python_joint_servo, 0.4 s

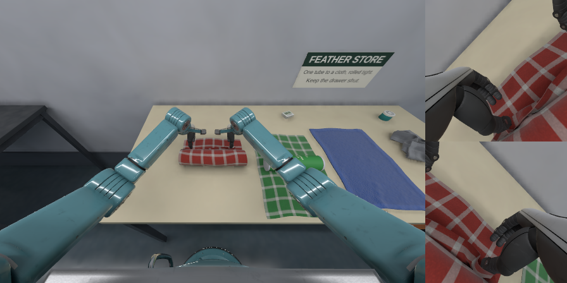R joints 50 6 -40 72 14 -80 36, 594 -87 847, -14 0 -99, 99 0 -14, 34, tips 15 23 125, 21 71 126, 4 71 125. L joints 50 8 -40 73 16 -80 35, 593 104 847, -15 0 -99, -99 0 15, 34, tips 15 -22 124, 21 -72 125, 4 -71 125. Torso joints 319. Base. Head 0 49. Camera 142 0 1372, 66 0 -75, 0 -100 0
right.servo_j([0.879, 0.106, -0.704, 1.255, 0.246, -1.392, 0.634])
right.gripper.move(0.034)
right.move_thumb(0.015, 0.023, 0.125)
right.move_index(0.021, 0.071, 0.126)
right.move_middle(0.004, 0.071, 0.125)
left.servo_j([0.870, 0.146, -0.692, 1.279, 0.276, -1.395, 0.610])
left.gripper.move(0.034)
left.move_thumb(0.015, -0.022, 0.124)
left.move_index(0.021, -0.072, 0.125)
left.move_middle(0.004, -0.071, 0.125)
torso.move(0.319)
base.move(0.000, 0.000, 0.000)
head.move(0.002, 0.851)

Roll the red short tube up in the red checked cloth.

right.servo_j([0.883, 0.123, -0.697, 1.334, 0.235, -1.431, 0.643])
left.servo_j([0.870, 0.165, -0.686, 1.363, 0.256, -1.422, 0.624])
left.move_thumb(0.015, -0.023, 0.124)
